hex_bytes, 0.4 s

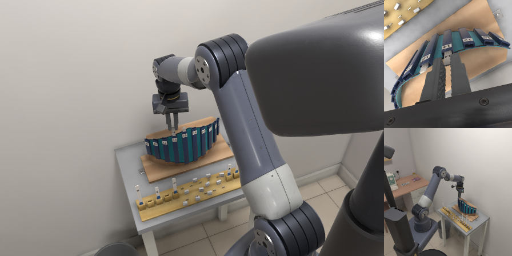R -97 755 817, 0 100 -3, -100 -1 -6, 10. Base. Camera 976, -3 68 73, 100 4 0

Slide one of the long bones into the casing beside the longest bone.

7FE7FC93F800800800FF6800800800
